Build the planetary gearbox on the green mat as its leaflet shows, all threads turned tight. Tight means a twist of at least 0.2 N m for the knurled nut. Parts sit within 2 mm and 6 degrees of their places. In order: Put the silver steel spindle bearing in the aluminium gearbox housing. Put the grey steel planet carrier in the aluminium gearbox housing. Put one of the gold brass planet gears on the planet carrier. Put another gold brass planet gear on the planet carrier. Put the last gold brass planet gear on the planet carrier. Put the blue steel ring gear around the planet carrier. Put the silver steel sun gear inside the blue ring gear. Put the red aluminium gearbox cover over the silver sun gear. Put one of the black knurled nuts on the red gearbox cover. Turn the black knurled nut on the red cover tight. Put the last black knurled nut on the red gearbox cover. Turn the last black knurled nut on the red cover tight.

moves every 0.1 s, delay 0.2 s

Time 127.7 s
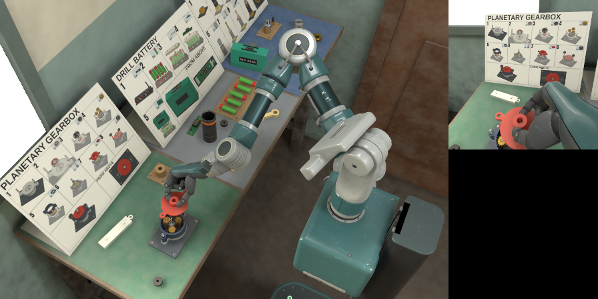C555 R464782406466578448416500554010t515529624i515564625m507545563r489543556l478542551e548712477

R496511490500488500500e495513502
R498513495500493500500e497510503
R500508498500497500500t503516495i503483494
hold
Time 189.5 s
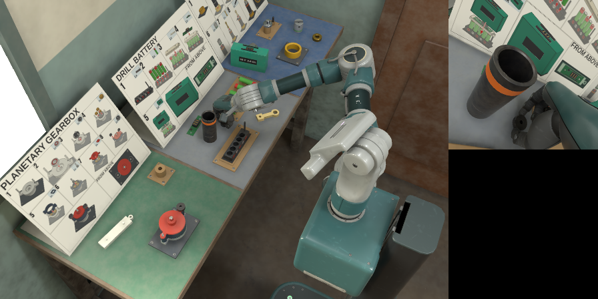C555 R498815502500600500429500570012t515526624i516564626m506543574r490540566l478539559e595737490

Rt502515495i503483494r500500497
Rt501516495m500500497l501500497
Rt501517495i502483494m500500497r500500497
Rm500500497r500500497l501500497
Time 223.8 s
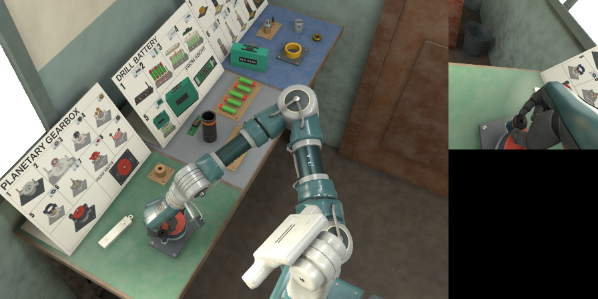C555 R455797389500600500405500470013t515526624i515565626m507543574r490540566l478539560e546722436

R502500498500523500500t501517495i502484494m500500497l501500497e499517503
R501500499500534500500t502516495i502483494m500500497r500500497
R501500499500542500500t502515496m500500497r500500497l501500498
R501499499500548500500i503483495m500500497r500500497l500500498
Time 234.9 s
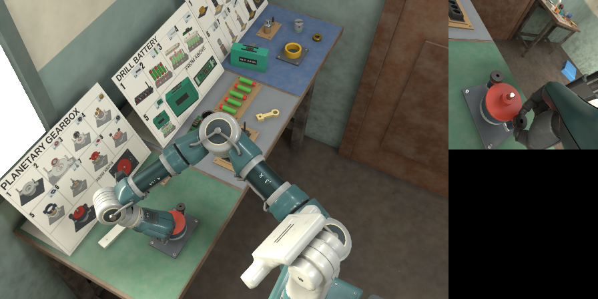C555 R455797389500600501600499503009t513530624i516564625m507545562r490543556l478542551e499721415

Rt507524491i503476490
Rt503512497i501488496
Rt499500500i501500500
Rt499499500i501501500
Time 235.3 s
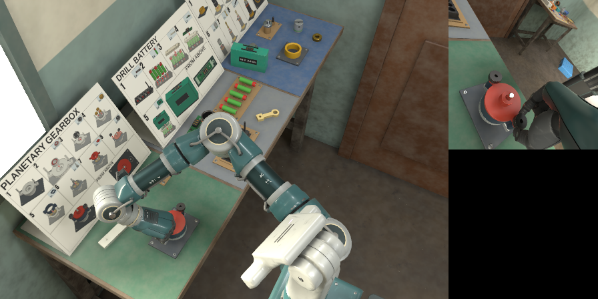C555 R455797389501600500600499502010t513530624i515564625m507545562r490543556l478542551e499721415

Rt499499500i500501500
Rt500498500i500501500
R501500499501498500500t500497500i500502500
R501500499501496500500t501495500i500504500m500499505r500498503l500499501
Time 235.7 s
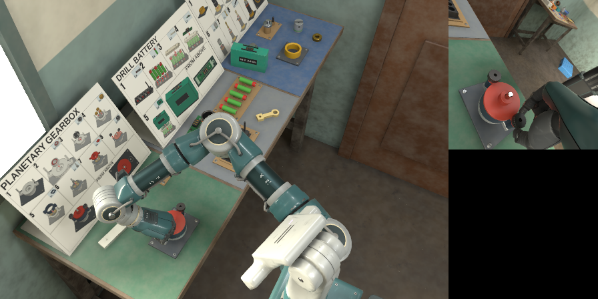C555 R455797389500600500600500502013t513528624i516567626m507545562r490543556l478542551e499721415

R501500499500493500500i499504500m500498507r500498506l501498505
R500499499500481500500t502498500i499501500m500499509r500498506l500498504
R501499499500465501500r500500503l501499506
R501499497504465502500m499501504r500500502
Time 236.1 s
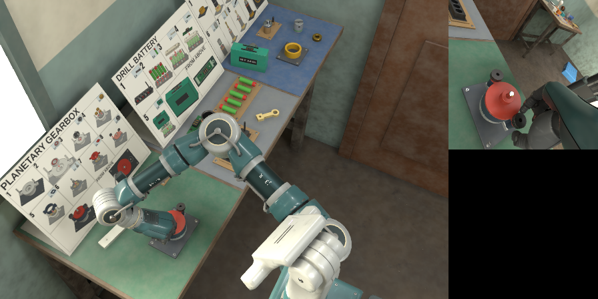C555 R455797389500600500599500511019t513524624i516571626m507543568r490541560l478540554e499721415

R502499497509478503500r500500502l501499504
R502500497512488505500m500500502r500500502l500500502e495487490
R502500497512491507500r500500502l500500501
R502500496512491508500m500500501r500500502
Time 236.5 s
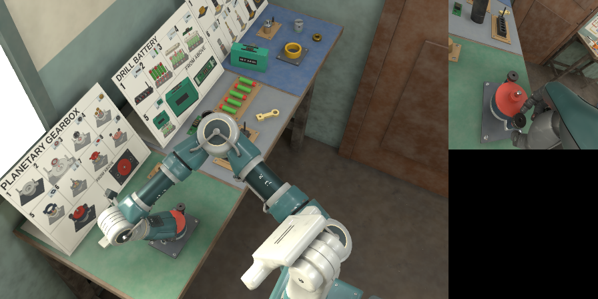C555 R456797389496600507587500550019t515523624i515570626m506544573r490540564l479539559e497718413

R502500497512491508500
R502500497511490508500
R503500497510490508500
R503501497510491509500
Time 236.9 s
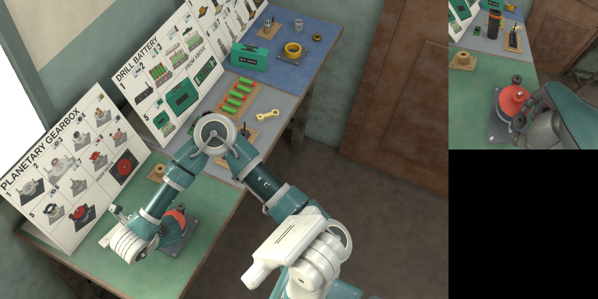C555 R456797389482596523579500562018t515523624i515570626m506543574r490540566l479539560e496713409

R502501497510491510500
R503501498510491510500
R503501498509490510500
R502500498507493507500
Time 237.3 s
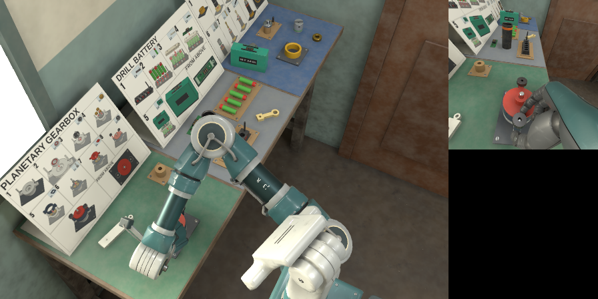C555 R456798388465588533569500573018t515523624i515570626m506543574r490540566l479539560e495711406

R501500498503497503500
hold
hold
hold
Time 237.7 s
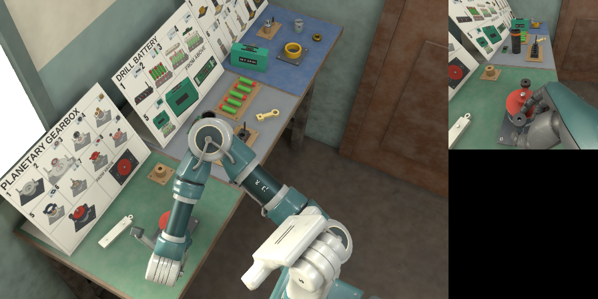C555 R456798388455582536562500578018t515523624i515570626m506544574r490540566l479539560e493710404

hold
R500499499t500504501i499494500
R500499500
R500499500501501500500t500505500i500494500
R500499499t500506500i501495500
R500499498500501500500t500506499i500498499
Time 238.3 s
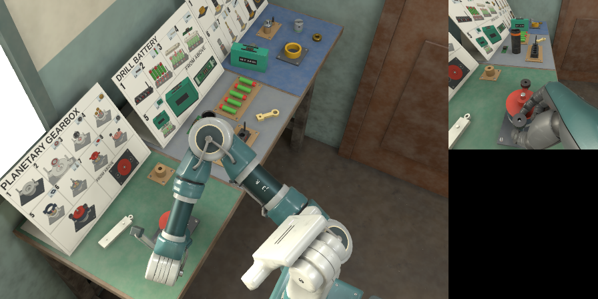C555 R456797389456582536563500578013t515527625i515566626m506544574r490540566l479539560e494710404

Rt501513496i502484495m500500499r500500499l500500499
R500500499500502500500t503526490i505470488m500500497r500500497l500500497
R500500498500505500500t505536483i508461480
R500499497500508500500m500500497r500500497l501501497
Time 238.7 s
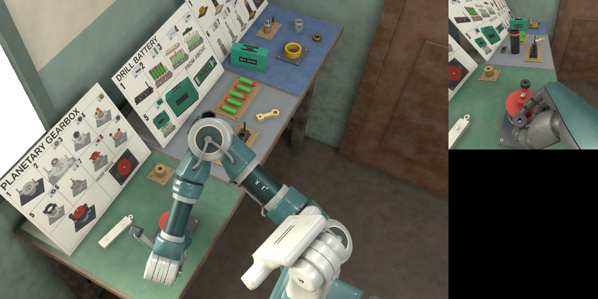C555 R456797389456582537564500577010t515530624i515565626m506544574r490540565l479539559e493710404

R499499498500510501500m500500497r500500497l501501498
R499499497500513500500m500500497r500500497l501501498
R500499497500515500500i507463481m500500497r500500497l500500498
R499500497500516500500
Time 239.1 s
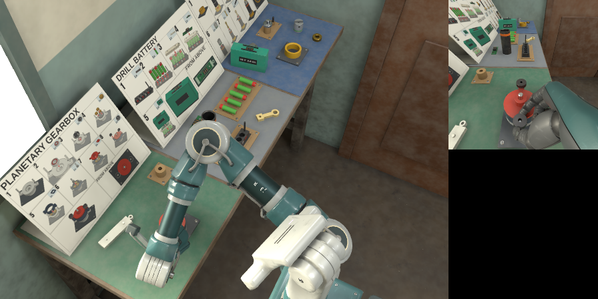C555 R456797389461582542573500568008t514531624i515564626m506544570r490540561l479540555e492711403

R500500497500516500500m500500497r500501497l500500498
R500499497500514500500
R500499497500512500500t510534485m500500497l500501498
R500500497501511500500m500500497r499501499
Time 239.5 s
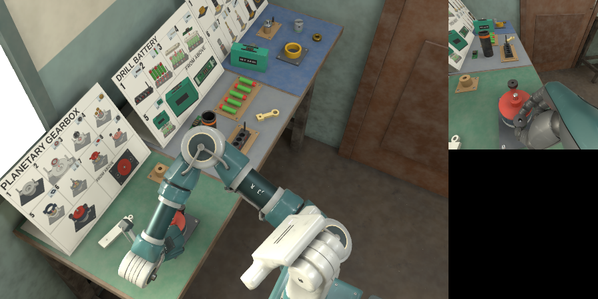C555 R456797389472582550587500549007t511532623i516564626m506544566r491541558l479540553e489714402

R500500497501511500500
R500500497500511499500
R500500498500511499500t511534485m500501499r500501499l500501499
R500500498500511500500
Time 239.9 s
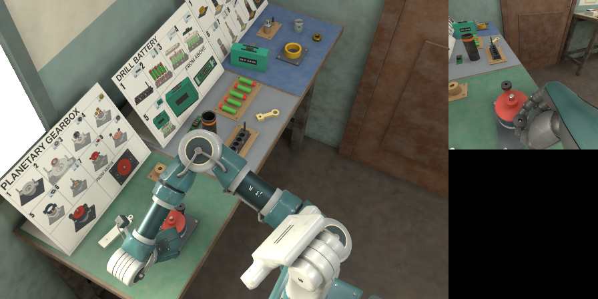C555 R455797388480581554594500535007t511532623i516564626m506544563r490542557l478541552e488716401

R500500498500511500500t512534484r500501499
R500500498500511500500
R500500498500511500500
R500499498500511500500
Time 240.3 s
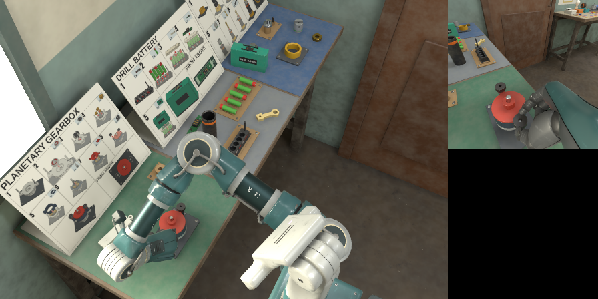C555 R455797388488582556598500521008t511532623i516564626m506545562r490542556l478542551e487718400

R500499498500511500500t513534484
R499500498500511499500
R499500498500511499500
R500499498500511500500
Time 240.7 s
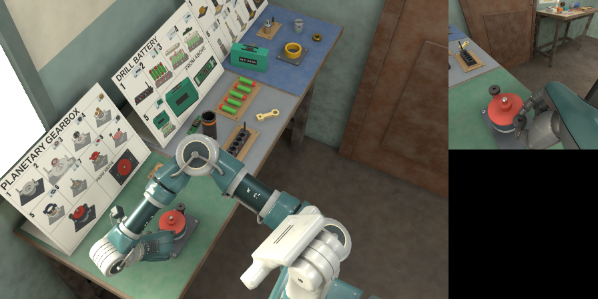C555 R455797388497582557600500504008t511531623i517564626m506545562r490543556l478542551e486720400

R500499499501511500500
R500500499501511500500t514535484
R499500498500512500500
R499499499500512500500
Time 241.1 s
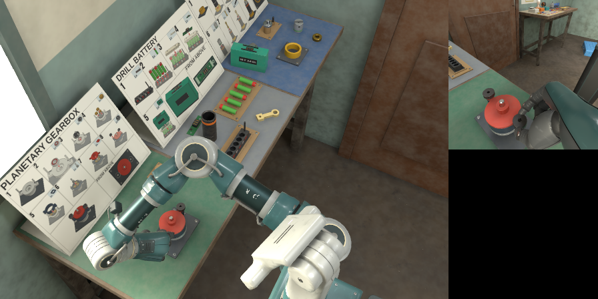C555 R455797388507581558599500489008t512531623i517564626m506545562r490543556l478542551e485722400

R500499499500511500500
hold
R501499503
R501499503501501500500
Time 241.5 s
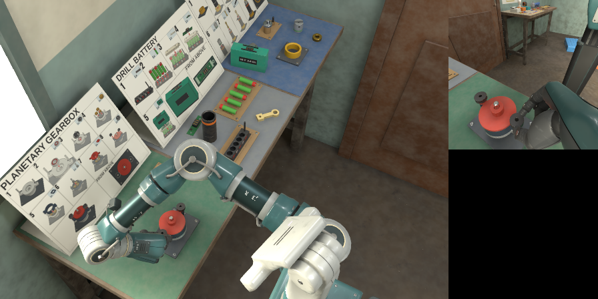C555 R455797387515582555597500474007t515531624i516563625m506545562r490543556l478542551e485724400

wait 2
Rt510527489i505472488
R501499503501501501500t504510497i501490497
Rt500499500i501500500
R501499503501501501500i501501500
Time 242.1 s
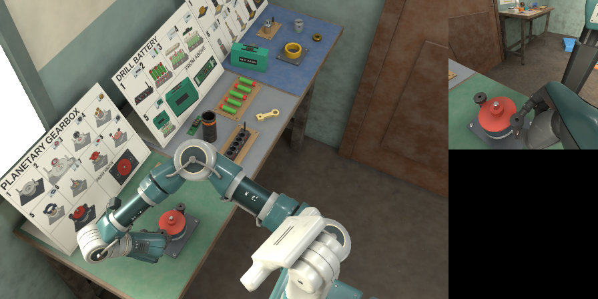C555 R455797387516582555596499473008t514531624i515563625m506545562r490543556l478542551e485725400

R501500502501501501500t502498500i501501500
Rt502498500i500501500
R501500500500500500500t502495500i500504500m500499502r500499502l500499501
R501498499500499499500t501492500i499507499m500499506r500497503l501497503
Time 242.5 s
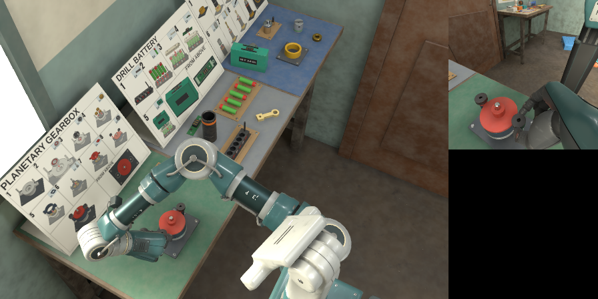C555 R455797388516582556596501472012t513528624i516566626m506545562r490543556l478542551e485724401

R501494499t501494500m500498507r500498506l501497504
R500489498499499500500t500498501i499502500m500499507r500499504l501499505
R501486499497498501500m500500506r500500503l500500503e504490502
R501484499494497502500t500501500i500499500r500500502l500500502e507488505
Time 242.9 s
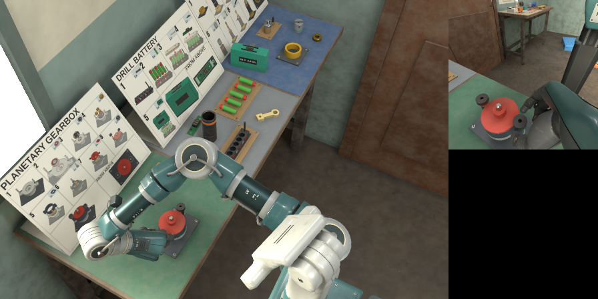C555 R455797388516581556596500472021t515521624i515572625m506543568r490540559l479539553e485724401

R501482500490497502500r500500502l500500502e511487509
R501479501488496502500m500501501r500500502e513485510
R502477501487496503500r500500502l500500502e514480508
R501477500487496503500r500500502e515483509
